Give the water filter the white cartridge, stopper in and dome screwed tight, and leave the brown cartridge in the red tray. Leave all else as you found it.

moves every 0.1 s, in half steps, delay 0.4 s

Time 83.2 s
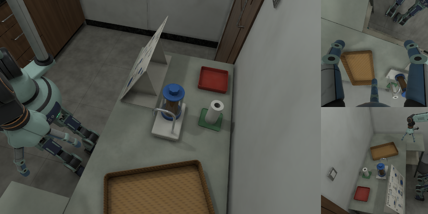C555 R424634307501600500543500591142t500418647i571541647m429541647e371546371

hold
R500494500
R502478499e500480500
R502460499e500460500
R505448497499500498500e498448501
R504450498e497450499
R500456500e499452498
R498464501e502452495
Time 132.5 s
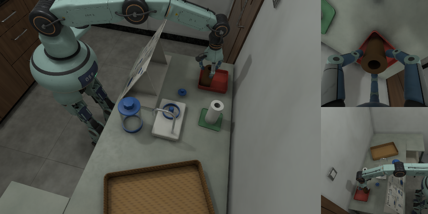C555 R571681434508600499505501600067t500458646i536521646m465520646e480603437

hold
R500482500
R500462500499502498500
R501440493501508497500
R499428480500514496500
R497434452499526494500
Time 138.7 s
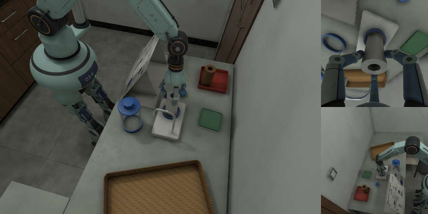C555 R520675382501597477591489459052t500465646i530516646m470517646e456559418

Rt500504499i495497499m505497499
Rt500499500i501500500m499500500
Rt500497500i503501500m498501500
Rt500495500i504502500m497502500
Rt500491500i509505500m493505500
hold
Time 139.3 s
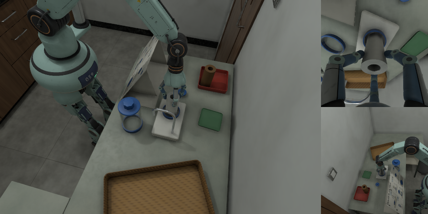C555 R520676382501597477591489459055t500464646i530517646m468517646e456559418

Ri505503500m496503500
Rt500499501i502501501
hold
hold
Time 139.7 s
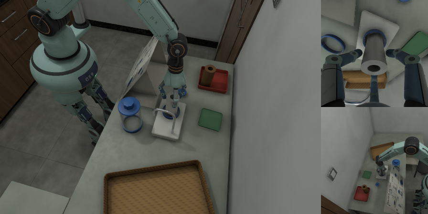C555 R520676382501597477591489459072t500455646i538522646m462522646e456560418

hold
R499482498
R500464500
R501444502501498502500
R505436509504494503500t500506500i495497500m505497501
R517446525506486503500t500512500i489494500m510494501
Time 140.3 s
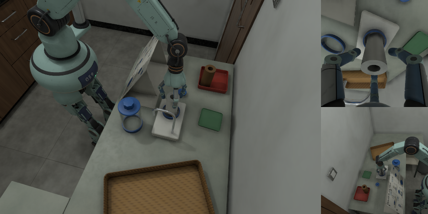C555 R520673382501597477591489460073t500455647i539522647m461522646e455559418

R528470546509480504500t500513500i489494500m510494501
R540508565512476505500t500513500i489494500m511494500
R547544577512478505500t500503499i497499499m503498499
R543572579513484502500t500508498i490494497m510494497
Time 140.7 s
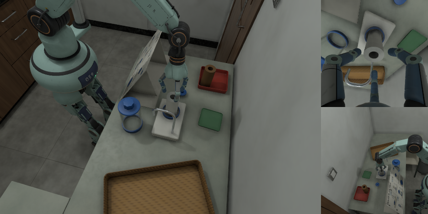C555 R522662386501598480594492466059t500463647i533519647m467519647e452554420

R535584576514488502500t500503499i497498499m503498499
R527592569516494501500t500509498i490494497m510495497
R523592562515496499500t500501501i499500501m501500501
R518582547512498498500t500503499i496498499m505498499
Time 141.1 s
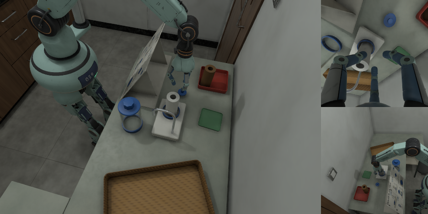C555 R530670401500599487598497479042t500471646i525515646m475514646e459561424

R511562530509500500500t500497501i503502502m497502502
R503534514t500498501m498501501
hold
R500500500501500497500i501500501
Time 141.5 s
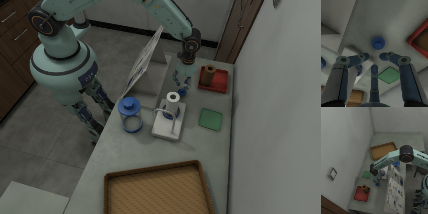C555 R536689414500600498598500482030t500477646i520512645m480511645e468573427

R500500500
hold
R500500500
R500508500
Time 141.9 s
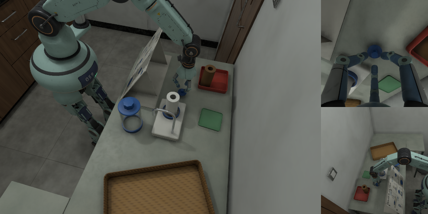C555 R536693416500600500598500482034t500475647i522513647m479512646e470576427

R500516500
R500524500
R500528500t500506500i494497500m504497501
R500528500t500512500i489494500m510494501
R501520502t500512500m510494500
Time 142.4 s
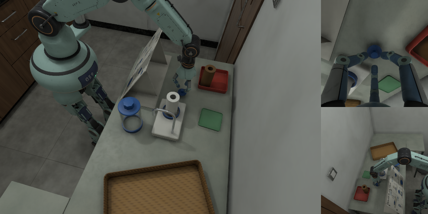C555 R536694416500600500598500482034t500475647i522512647m479512646e470577427

R498512501t500503499i495497498m505497498
Rt500506497i491495495m508495495
R500502500t500509495i487492492m513493492
Rt500511495i486493493m514493493
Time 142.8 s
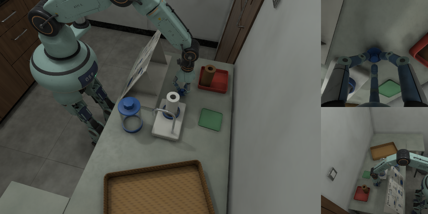C555 R536700416500600500598500482020t500483647i516509647m484509648e472581426

R500498500i487493493
R500484500m513493493
R499468498
R495444491500504500500
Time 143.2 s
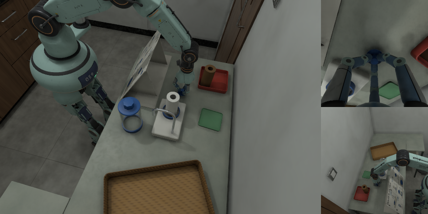C555 R536701416500600500598500482014t500485646i513507646m486508646e472581426

R491422482501508502500
R487410471503510501500
R481408460502512499500
R477410451500512500500
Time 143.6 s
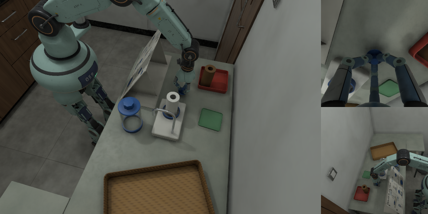C555 R536696416500600500598500482014t500486646i513507646m486508646e470576426

R473412444501510502500
R470418439501510502500
R469426435500512500500
R465448428498514501500
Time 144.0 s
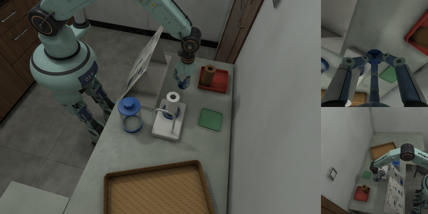C555 R533677409501600501596499474014t500486646i513507646m486508646e461564423

R463470425499514503500
R469492435499512503500
R478506448498508501500
R488508472498504501500
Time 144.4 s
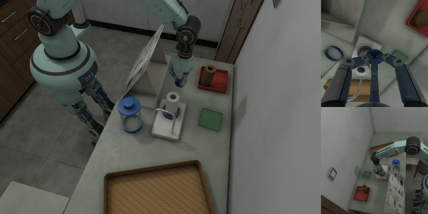C555 R526660395501600501594499466014t500486646i513507646m486508646e452555418

hold
hold
hold
R500508500
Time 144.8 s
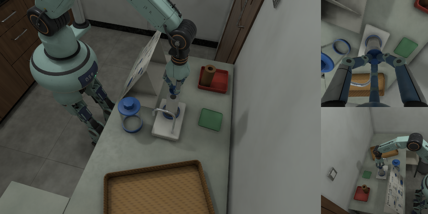C555 R520658382500600500591500459014t500486646i513507646m486508646e450555414

R498514501
R498518501502500499500
R500520500
R500520500
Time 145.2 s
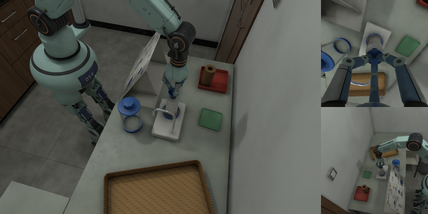C555 R520658382500600500591500458014t500486646i513507646m486508646e450555414

R500518500
R500516500
R500512500t500507496i490495495m510494495
Rt500502499i497498499m503498499
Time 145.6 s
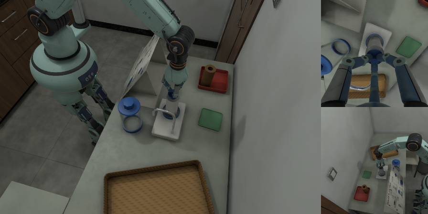C555 R520663382500600501591500458014t500486646i513507646m486508646e451557413

R500498500t500499500i501500500m499501500
R500492500t500497500i503502500m497502500
R500490500t500495500i504503500m496503500
R500492500t500491500i508505500m493504500
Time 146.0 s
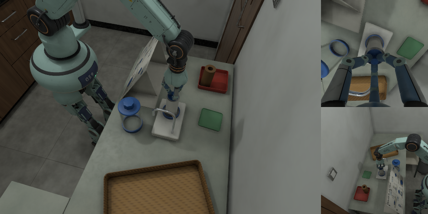C555 R520666382500600501591500458014t500485646i513507646m486508646e452558412

Rt500493500i506504500m495503500
Ri504502500
hold
R500498500
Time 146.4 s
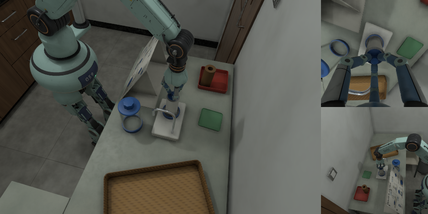C555 R520664382500600501591500458023t500481646i516510647m483510647e452557413

R497482499
R495464498500498500500t500493501i506503500m494503500
R477446494500494500500t500487501i511506500m489506500
R453440488500490500500i510506500m490506500
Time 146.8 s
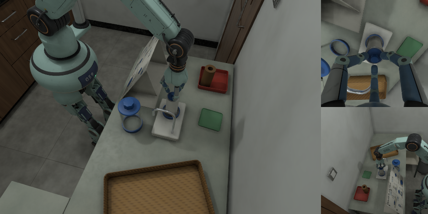C555 R520664382500600501591500458033t500475646i521512647m478512647e452557413

R424452479500488500500
R402472472501488502500
R391488469499488503500
R390498467499486503500
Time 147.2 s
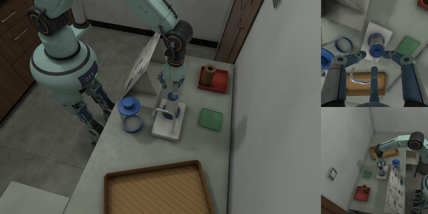C555 R515653381501600501593500462053t500464647i530517647m470517647e445550414

R393510468499486503500
R398520468499488503500
R418526473500490500500
R442526480500492500500
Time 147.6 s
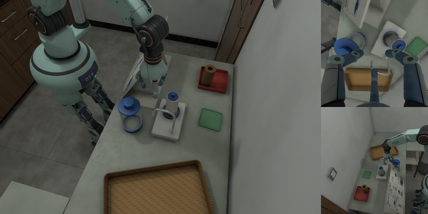C555 R492650374500600500596500471059t500462647i532519647m468519647e431541415

R470516491499494503500
hold
hold
hold
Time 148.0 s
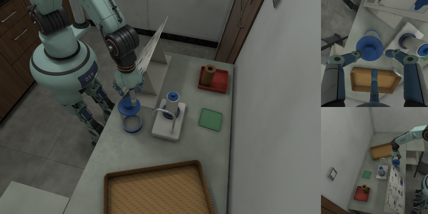C555 R474655368501600500598499479059t500462647i532519647m467519647e424538413

R500510500
R500520500
R502528499
R502532499t500507500i495497500m505497500
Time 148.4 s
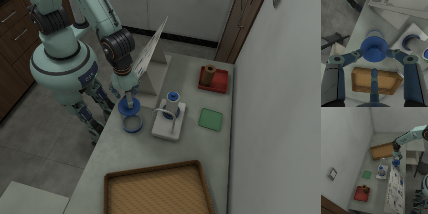C555 R473655368500600500598500480059t500462647i532519647m467519647e424538413

R500530500t500513500i490494500m510494500
R500524500t500512500i490494500m510494500
R500512500t500505499i495497499m505497499
Rt500511495i486492494m514492494
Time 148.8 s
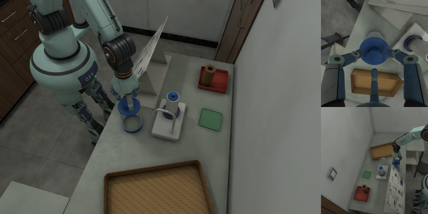C555 R473662368499600500598501480053t500466647i530517647m470517647e426540411

Rt500521490i476487487m524486487
Rt500527486i469482480m531482480
R500498500m531482480
R500484500500496500500
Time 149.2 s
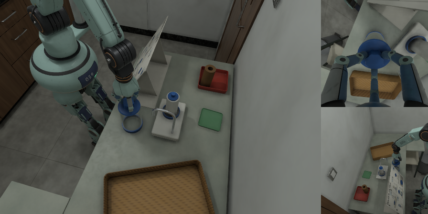C555 R473664368499600500598501480039t500473647i524514646m476514646e428541410

R503462501501488502500
R511434503500470504500
R517410507501450506500
R528392510503436510500
R539388514504428512500
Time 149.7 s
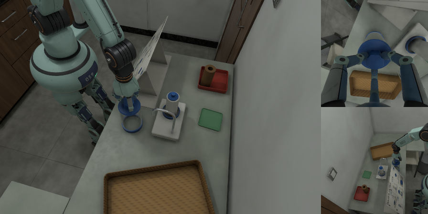C555 R473662368499600500598501483036t500475646i523514646m477513645e426540411

R548388518505424513500
R553392520506424512500
R559394519508424512500
R566404520508422512500
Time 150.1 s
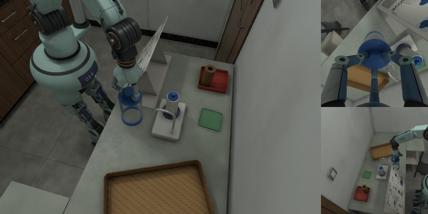C555 R478642369494600500597506522036t500475646i523514646m477513645e423536417

R580426519509422504500
R594450521510422497500
R601484524509424491500
R599514525510430484500
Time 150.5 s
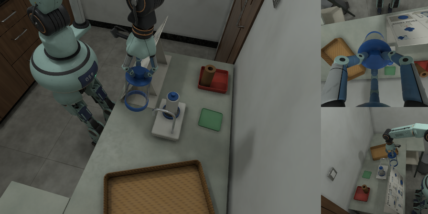C555 R489618374486599498568511572036t500475645i523514646m477513645e427537419

R582532523510442484500
R557534518508458485500
R529522508503478489500
hold
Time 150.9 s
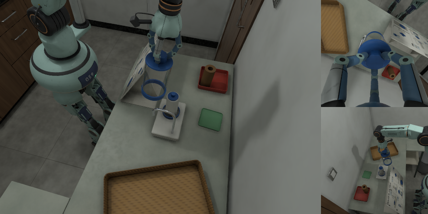C555 R510610379491600497517505598036t500475645i523514646m477513645e438544418

hold
hold
R500514500500500500500
R498530501t500524488i470481480
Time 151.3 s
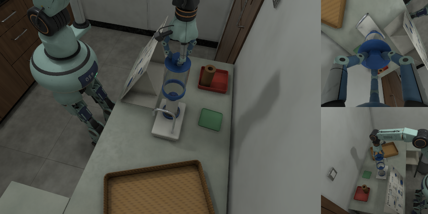C555 R520615382500600500491500600036t500475645i523514646m477513645e442546418

R498548501
R500566500
R500582500
R498590501
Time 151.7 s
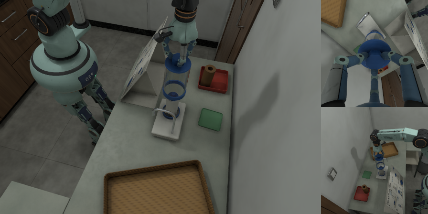C555 R520618382500600500491500600036t500475645i523514646m477513645e442546418

R498586501
R500578500500498500500
R500562500
R500544500
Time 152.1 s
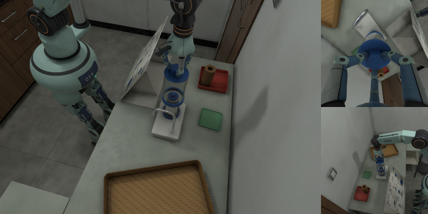C555 R520633382499600500491500600036t500475646i523513646m477513645e444549416

R498522501
R498506501
hold
hold
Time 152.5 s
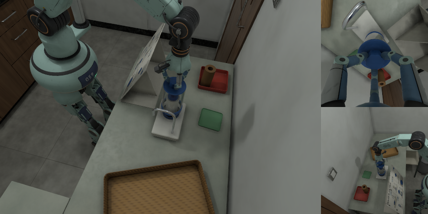C555 R520649382499600500490500600036t500475646i523513646m477513645e448553415

R499500498
R501504497
R500508500
R500510500
R500510500
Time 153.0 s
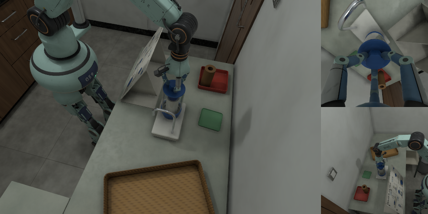C555 R520651382500600500490500600036t500475646i523513646m477513645e448553415

R500508500500506500500
R500504500500528500500
R499502503500554500500
R499502503500580500500
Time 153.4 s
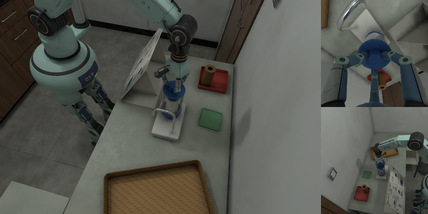C555 R520653382500600500490500600036t500475646i523513646m477513645e449554414

R501502502500600500500
R501502502499610498500
R501502502499612498500
R501502502500612500500
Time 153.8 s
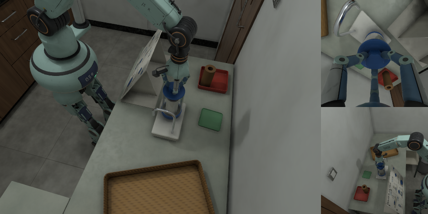C555 R520654381500600500519500598036t500474646i524512645m478513645e449554414

R501502502500610500500
R501502502499610498500
R501502502499610498500
R501502502500610500500
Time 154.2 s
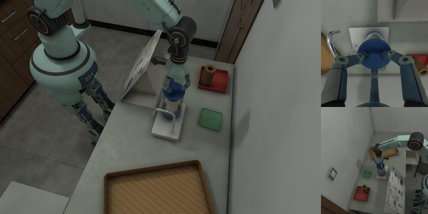C555 R520654381500600500584500554036t500474646i523512645m477513645e449554414

R501502502500610500500
R501502502499610498500
R501502502499610498500i469483480m529481482
R501502502500610500500
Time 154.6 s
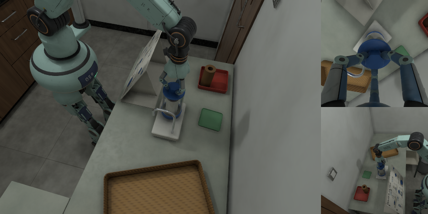C555 R520654382500600500597500475036t500474646i523512645m477513645e449554414

R501502502498610501500
R501502502498612501500
R501502502500610500500
R500502500500610500500
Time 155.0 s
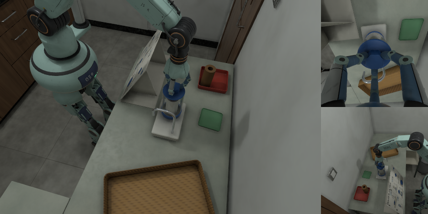C555 R520654382500600501537500407036t500474646i523513645m477513645e449554414

R500502500498610501500
R501502502498610501500
R501502502497610499500
R500502500499610498500
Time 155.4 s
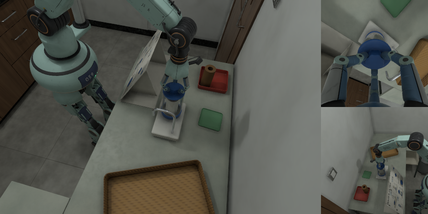C555 R520654382500600501466501406036t500474645i523513645m477513645e449554414

R500502500500606500500
R501502502500592500500
R501502502498570501500t500519492i475486486m523485487
R499502503500538500500t500506498i491495497m508494497
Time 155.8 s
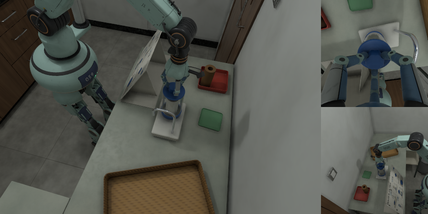C555 R520655382500600500408500461036t500474645i523513645m477513645e449554414

Rt500499500i501500500m499500500
R500502500501502502500t500497500i502502500m497501500
Rt500496500i503503500m495502500
Rt500493500i505505500m493504500
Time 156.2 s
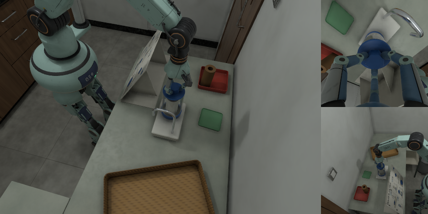C555 R520655382500600500402500522037t500474646i524513645m477513645e449554414

Rt500493501i505504501m494504501
R500498500t500496501
R500498500500494500500m499501501
R500498500500472500500
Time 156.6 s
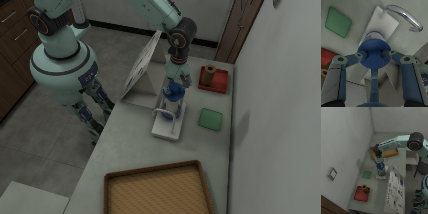C555 R520655382500600500403499524045t500470646i527515646m474515646e449554414

R500498500500446500500
R500498500500418500500
R500500500500400500500
R500500500502394499500
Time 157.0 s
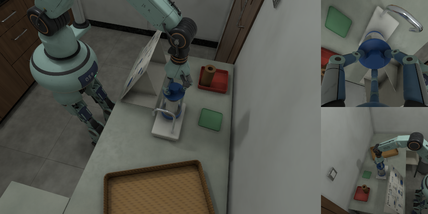C555 R520655382500600500402499520056t500464647i531518647m469518647e449554414

R500500500502392499500
R500500500500388500500
R500500500500390500500
R500500500500390500500
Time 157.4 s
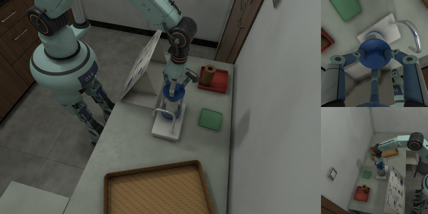C555 R520654382500600500410500457055t500464647i531518647m469518647e449554414

R500500500501390502500
R500500500501390502500
R500500500502390499500
R500500500502392499500
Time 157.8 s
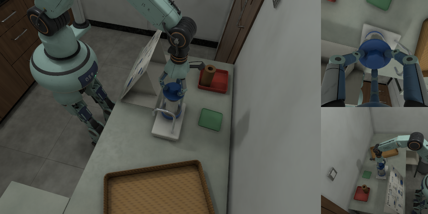C555 R520654382500600500471500404055t500464647i531518647m469518647e449554414

R500500500500390500500
R500500500501390502500
R500498500501390502500
R500500500500390500500
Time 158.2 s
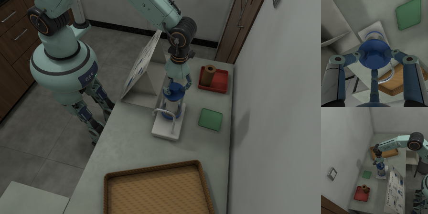C555 R520654382500600500552500414055t500464647i531518647m469518647e449554414

R500500500500390500500
R500500500500390500500
R501500502500390500500
R500500500501390502500
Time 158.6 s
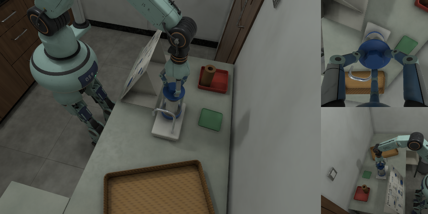C555 R520654382500600500598500480055t500464647i531518647m469518647e449554414

R500500500501390502500
R500500500500390500500
R500498500502390499500
R500498500500390500500
